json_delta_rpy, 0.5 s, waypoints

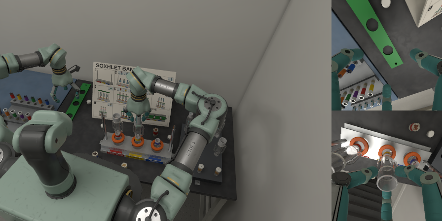R 455 -10 220, 0 0 -100, -9 -100 0, 34, tips 0 -26 146, 22 12 146, -21 12 146. L 526 402 148, 0 0 -100, 19 -98 0, 87, tips 0 52 146, 45 -26 146, -45 -26 146. Base. Camera -136 -253 1008, 66 14 -74, 32 -94 10

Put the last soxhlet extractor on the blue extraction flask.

{"right": {"position": {"x": 5.9, "y": -23.0, "z": 44.9}, "grip": 0.32, "thumb": {"thumb_x": 0.0, "thumb_y": -5.0, "thumb_z": 0.0}, "index": {"index_x": 4.4, "index_y": 3.7, "index_z": 0.1}, "middle": {"middle_x": -6.0, "middle_y": 3.6, "middle_z": 0.0}}, "left": {"position": {"x": -0.1, "y": -0.1, "z": 0.1}, "thumb": {"thumb_x": 0.0, "thumb_y": -0.3, "thumb_z": 0.0}, "index": {"index_x": 0.0, "index_y": 0.1, "index_z": -0.1}, "middle": {"middle_x": -0.4, "middle_y": 0.0, "middle_z": -0.1}}, "base": {"forward": 0.0, "left": 0.1, "turn_left": 0.0}}
